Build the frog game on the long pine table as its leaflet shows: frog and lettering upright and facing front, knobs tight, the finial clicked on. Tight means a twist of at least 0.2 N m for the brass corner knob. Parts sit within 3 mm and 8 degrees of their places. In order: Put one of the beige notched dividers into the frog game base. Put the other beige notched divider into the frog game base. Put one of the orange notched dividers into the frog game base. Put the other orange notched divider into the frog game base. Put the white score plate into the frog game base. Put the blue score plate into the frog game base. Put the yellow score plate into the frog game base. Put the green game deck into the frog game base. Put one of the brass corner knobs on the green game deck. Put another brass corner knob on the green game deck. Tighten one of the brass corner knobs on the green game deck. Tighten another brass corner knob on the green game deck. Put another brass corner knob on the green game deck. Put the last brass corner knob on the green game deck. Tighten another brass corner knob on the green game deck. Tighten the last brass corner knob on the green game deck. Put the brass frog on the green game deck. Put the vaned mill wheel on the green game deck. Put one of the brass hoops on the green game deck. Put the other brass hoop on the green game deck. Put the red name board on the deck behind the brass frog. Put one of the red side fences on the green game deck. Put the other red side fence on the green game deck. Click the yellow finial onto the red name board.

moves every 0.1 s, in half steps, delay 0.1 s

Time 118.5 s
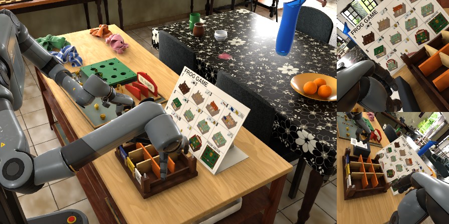C535 R499677431500600500530500595096t517487622i529606623m506607625r482607621e410649393 L453715540502600502413503451017t517470623i525436625m506436625r487460567e366678588

L481500604e448476558
L481500604500496500500e446472554
L479500604500496502500e445468548
L477500604500496502500e445464546
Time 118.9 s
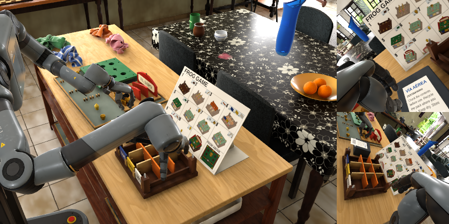C535 R499677431500600500530500595096t517487622i529606623m506607625r482607621e410649393 L450715563502600502414503448017t517470623i525436625m506436625r487460567e354673601

L475500604500496500500e445462544
L475500602500496500500e447458540
L473500602500496500500e448454536
L471500602500494500500e450452532
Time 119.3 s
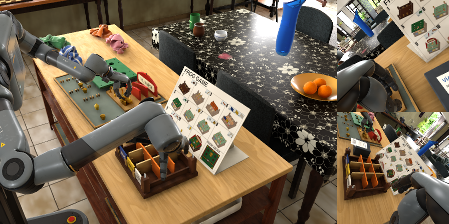C535 R499677431500600500530500595096t517487622i529606623m506607625r482607621e410649393 L444716586501600501416502446017t517470623i525436625m506436625r487460567e342664611

L471500602
L469498602500496500500
L467500601500496500500
L467500601500496500500
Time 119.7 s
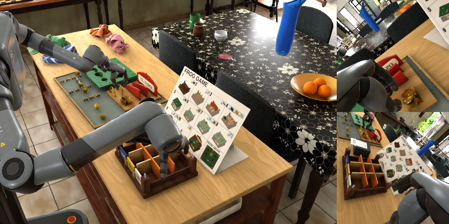C535 R499677431500600500530500595096t517487622i529606623m506607625r482607621e410649393 L437716612501600501418501443017t517470623i525436625m506436625r487460567e329651618

L465500601500496502500e469450516
L463500599500496502500e473446516
L461500599500494500500e477450512
L461498601
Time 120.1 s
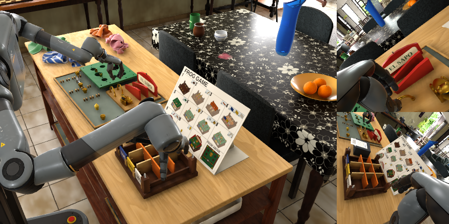C535 R499677431500600500530500595096t517487622i529606623m506607625r482607621e410649393 L429716634500600500420500440017t517470623i525436625m506436625r487460567e322640621

L461498599500496500500
L461500599500496500500
L461500597500496500500
L461500597500496502500
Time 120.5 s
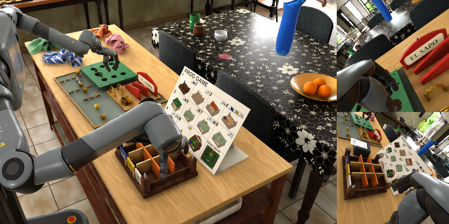C535 R499677431500600500530500595096t517487622i529606623m506607625r482607621e410649393 L420716656500600500422500438017t517470623i525436625m506436625r487460567e320631623

L461500597500496502500
L461502597500496500500
L462508593502496500500
L467530576502496500500
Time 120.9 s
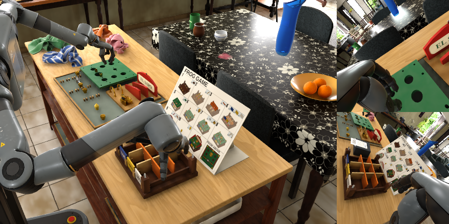C535 R499677431500600500530500595096t517487622i529606623m506607625r482607621e410649393 L412717678500600500423500436017t517470623i525436625m506436625r487460567e322628624

L478548556500496500500
L488554531
L497546510
L498528500
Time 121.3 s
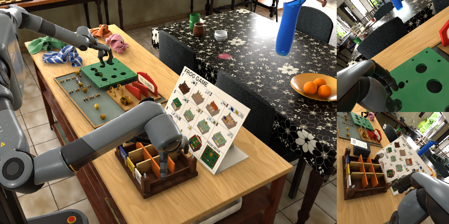C535 R499677431500600500530500595096t517487622i529606623m506607625r482607621e410649393 L409726686500600499424499435017t517470623i525436625m506436625r487460567e326634624

hold
hold
hold
hold
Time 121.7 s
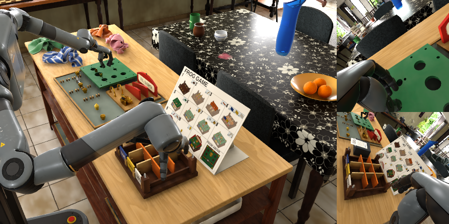C535 R499677431500600500530500595096t517487622i529606623m506607625r482607621e410649393 L409728686500600500424500435017t517470623i525436625m506436625r487460567e327637623

Lt500505501i501494502m500503497
Lt499518502i502480503m500514485
Lt499532501i503468501m500520468
Lt500535498i503466497m500514462
Lt500527496i502477496m500504469
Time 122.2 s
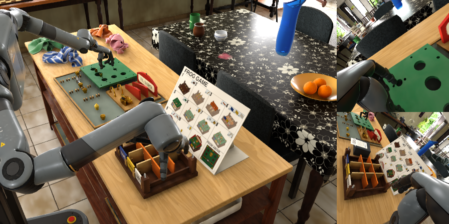C535 R499677431500600500530500595096t517487622i529606623m506607625r482607621e410649393 L409728686500600500424500435050t516498625i528406627m506456594r487460567e327637623

Lt501515497m500500482
Lm500501492
Lm500501496
hold
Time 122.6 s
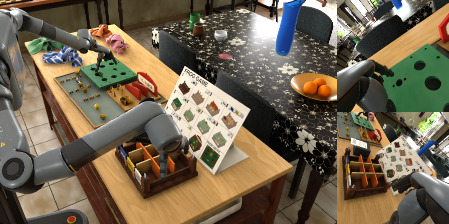C535 R499677431500600500530500595096t517487622i529606623m506607625r482607621e410649393 L409728686500600500424499435071t517513622i529395624m506456576r487460567e327637623

Lt500498501i500503501
L502502502t500492501i499508501
L502506502t500489501i499511501
L502508500t500494501i500506500
L500512500i500505500
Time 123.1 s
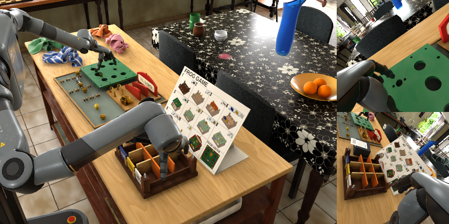C535 R499677431500600500530500595096t517487622i529606623m506607625r482607621e410649393 L409729686500600500424500435061t517507623i528403625m506456575r487460567e327638623

L500522500
L500532500
L500538500t500498499
L502534502t500496500
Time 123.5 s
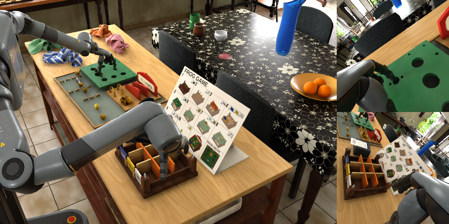C535 R499677431500600500530500595096t517487622i529606623m506607625r482607621e410649393 L409734686500600499424499435056t517504624i528407625m506456575r487460567e329641622

L500522500t500499500i500502500
Lt500493501i500509500m500500498r500500499
Lt500498500i500502500m500500499r500499500
Li500498500
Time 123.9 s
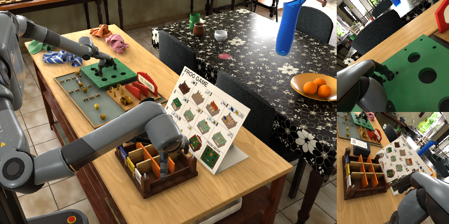C535 R499677431500600500530500595096t517487622i529606623m506607625r482607621e410649393 L409739686500600499424499435049t517499624i527412625m506456574r487460566e331645621

Li500496500m500500501r500500501
Lt499500500i500503500
Lt500496500
hold
Li500499500
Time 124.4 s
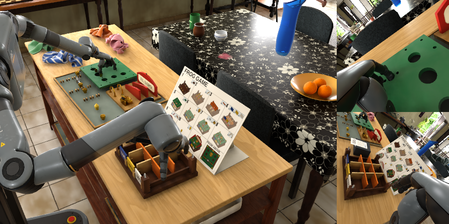C535 R499677431500600500530500595096t517487622i529606623m506607625r482607621e410649393 L409739686500600500424500435046t517496624i527412625m506456575r487460567e331645621

Lt500497500i500499500
Lt500497500i500505500r500500499
Lt500484500i498519499m500500497r500500497
Lt501471497i497530496
Lt502467495i497533494m500500497r500500497
Lt502466495i497533494m500500497r500500497
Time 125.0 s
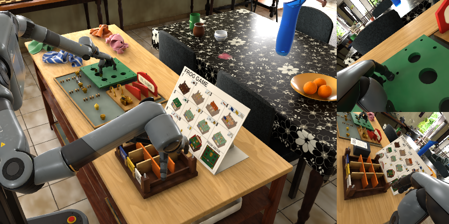C535 R499677431500600500530500595096t517487622i529606623m506607625r482607621e410649393 L409739686500600500424499435042t516493624i527414625m506456572r487460564e331645621

Lt503466495m500500497r500500497
Lm500500497r500500497
Lm500500497r500500497
L500496500
